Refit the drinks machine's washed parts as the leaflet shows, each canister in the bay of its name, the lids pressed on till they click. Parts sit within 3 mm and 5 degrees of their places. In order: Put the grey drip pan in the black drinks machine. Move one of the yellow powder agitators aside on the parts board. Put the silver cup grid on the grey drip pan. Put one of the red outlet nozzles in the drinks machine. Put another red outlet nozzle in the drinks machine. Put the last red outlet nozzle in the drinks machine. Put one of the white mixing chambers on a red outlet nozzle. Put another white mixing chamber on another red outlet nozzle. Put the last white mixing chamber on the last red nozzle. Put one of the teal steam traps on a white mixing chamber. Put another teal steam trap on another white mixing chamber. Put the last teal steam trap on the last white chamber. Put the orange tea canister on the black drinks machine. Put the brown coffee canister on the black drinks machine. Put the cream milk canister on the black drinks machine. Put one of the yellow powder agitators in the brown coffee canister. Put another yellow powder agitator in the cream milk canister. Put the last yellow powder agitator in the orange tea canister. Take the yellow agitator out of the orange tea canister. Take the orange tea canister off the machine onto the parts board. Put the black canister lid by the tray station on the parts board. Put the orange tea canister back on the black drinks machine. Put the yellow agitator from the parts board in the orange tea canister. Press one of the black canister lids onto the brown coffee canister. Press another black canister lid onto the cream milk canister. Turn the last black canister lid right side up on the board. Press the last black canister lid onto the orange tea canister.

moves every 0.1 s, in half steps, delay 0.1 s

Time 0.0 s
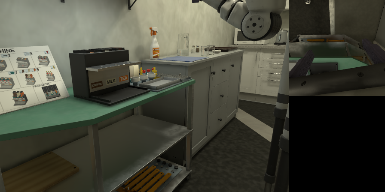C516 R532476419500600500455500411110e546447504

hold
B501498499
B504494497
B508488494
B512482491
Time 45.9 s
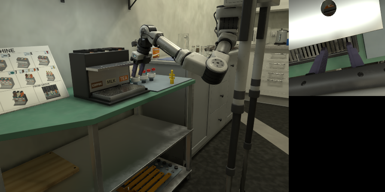C516 R490551532474595520563501578043e568535470

R572500584493508488500e469448490
R567500586494508490500e458444498
R561500592492510491500e441454517
R552498597492514491500e427462534
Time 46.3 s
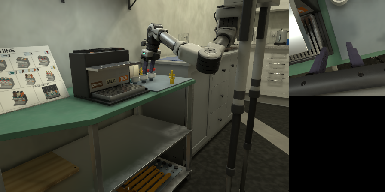C516 R504551550482597515567501574043e559524470

R544496599494516490500e421450539
R533492601493516492500e414446555
R527490602494516494500e415462573
R517492605494516494500
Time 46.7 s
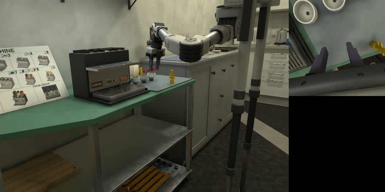C516 R510550569488599512574501567043e546516477

R508494605494516494500
R498498607494516494500
R486502606493514495500
R475504603493512495500
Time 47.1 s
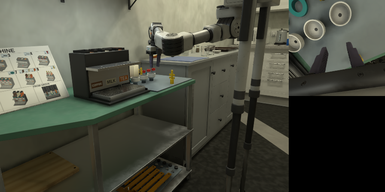C516 R511549594495600507582500557043e526510503

R467506601495510496500
R461510598495508496500
R455512596495508498500
R450514595495508498500
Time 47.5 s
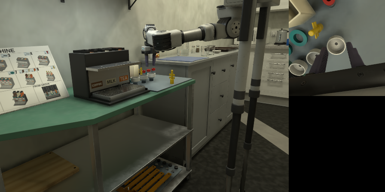C516 R503550615498600503585500552043e519506526

R447516589495506498500e490494604
R451514573497504499500
R462510555497502499500
R477504529
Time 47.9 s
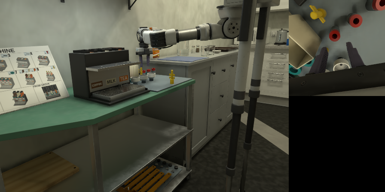C516 R494553631501600500587500549043e517505545

hold
hold
hold
hold
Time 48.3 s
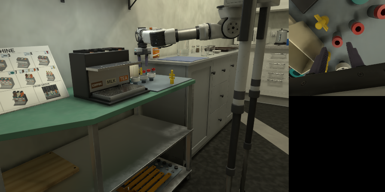C516 R493553632500600500587500549043e518505547

hold
R500522500
R500542500
R502552499
R502544499
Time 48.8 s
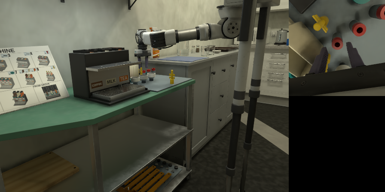C516 R493559632500600500587500549043e518508546

R503528501
hold
hold
R499500498500502500460
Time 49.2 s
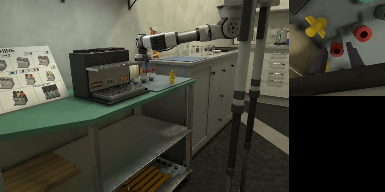C516 R493564632500600500587500549043e518510546

R499500498500502500460
R500500500500500500460
hold
hold
hold
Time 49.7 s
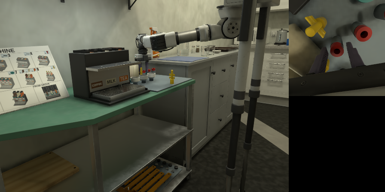C516 R493564632500600500587500549043e518510546

hold
R500500500500500500460
hold
hold
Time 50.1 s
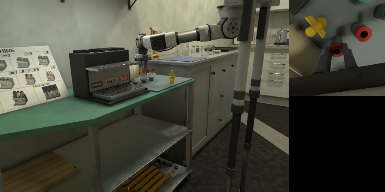C516 R493564632500600500587500549025e518509546

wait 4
R500480500
R500462500
R500446500
R498442497
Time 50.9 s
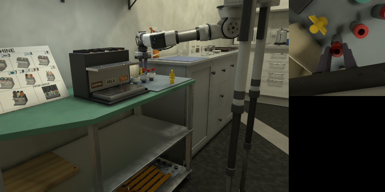C516 R493557632500600500587500549025e518506546

R498436476
R498432451
R495432430e498464435
R494436416e501454424
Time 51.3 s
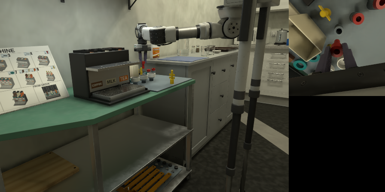C516 R493543623500600500587500549025e517499538

R495440409
R496444406e514438410
R495446404e519444411
R491448402e526442415
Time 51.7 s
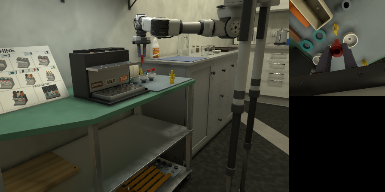C516 R492531604500600500587500549025e519488520

R488456401e533446415
R486456400e534458421
R487460399e537476422
R485464399e543464425
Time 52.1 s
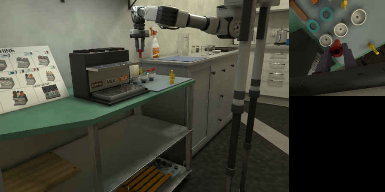C516 R490522583500600500587500549025e526480503

R479470397e548458430
R476474396
R470478398
R466482398
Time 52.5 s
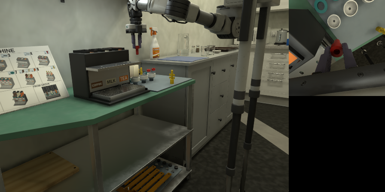C516 R485516561500600500587500549025e535474489

R459486399500500500500
R454492402e533480468
R448498403e525476479
R443502406
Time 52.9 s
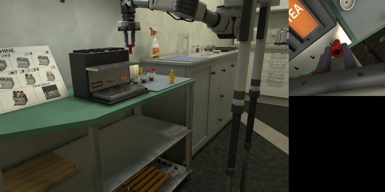C516 R476514540500600500587500548025e542472482

R439508408
R438512409
R437516412
R435518413
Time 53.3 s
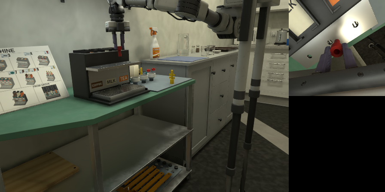C516 R465515523501600500587499549025e542473481

R433520414
R435520417
R446516432
R459512447
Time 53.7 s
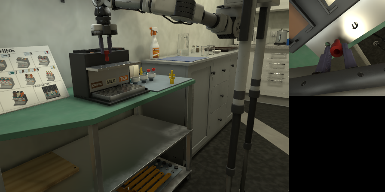C516 R450519504501600500587499549025e537477486

R477508472
hold
hold
hold
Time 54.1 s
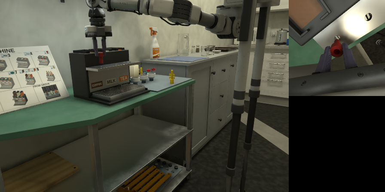C516 R448521500500600500587500548025e535477488

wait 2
R500508504501500502500
R501516506502500503500
R500528504
R500534500
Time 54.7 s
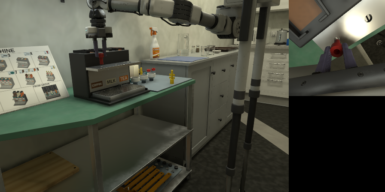C516 R448523501499600501587501549025e536479486

R500538500
R500536500
R501530502
R501526502
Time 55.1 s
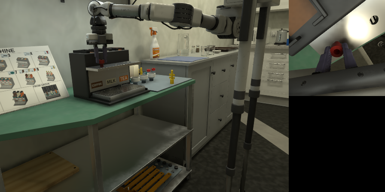C516 R448530501499600501587501549025e536483485

R500516500
R500506500
R500502500
hold
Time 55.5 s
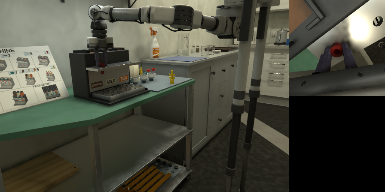C516 R448533501498600500587501549025e537483485

R500502500500500500515
hold
hold
hold
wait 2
